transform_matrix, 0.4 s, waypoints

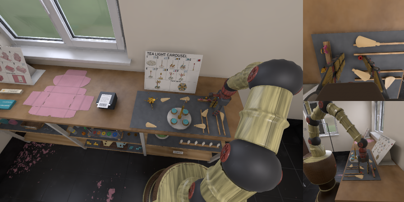R 561 -255 27, 0 0 -100, -100 8 0, 65. Base. Camera 48 190 866, 57 1 -82, 2 -100 0
matrix: -0.081 -0.997 0.001 0.561 -0.997 0.081 0.000 -0.255 -0.001 -0.001 -1.000 0.027; gripper: 0.065
base: 0.000 0.000 0.000

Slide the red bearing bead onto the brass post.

matrix: -0.081 -0.997 0.008 0.560 -0.997 0.081 0.001 -0.254 -0.002 -0.008 -1.000 0.023; gripper: 0.051
